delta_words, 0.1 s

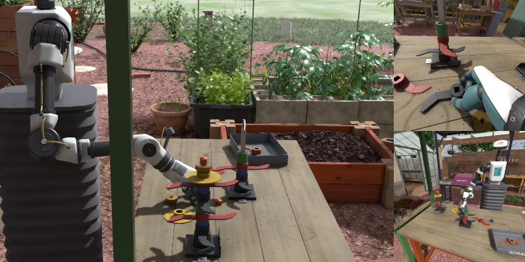R 2 768 1734, 24 87 44, 88 0 -48, 18, tips 15 24 124, 16 70 125, 7 44 71, -10 40 63, -21 39 57. Base. Camera 788, 0 31 95, 100 -1 0

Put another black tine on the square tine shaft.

R right 6 up 41 away 1 tipaway 0 close 15t502520494i503480494m500500498r500500497l501500498
